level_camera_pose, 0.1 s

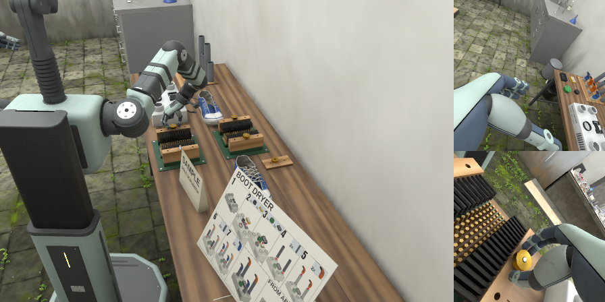R -230 877 1405, 0 100 0, -95 0 -30, 35, tips 13 15 105, 20 63 105, 6 63 105, -8 33 55. L -816 518 1438, 84 42 34, 50 -38 -78, 81, tips 13 10 103, 18 -89 104, 3 -89 105, -11 -90 102. Base. Camera 967, 0 59 81, 100 -1 0
R442719601500600500405500470035t500500500i500500500m500500500r500500500 L296629610584542534550462422081t500500500i500500500m500500500r500500500 B500500500

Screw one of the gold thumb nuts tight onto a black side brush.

R442720601500600500429500430036t500499500
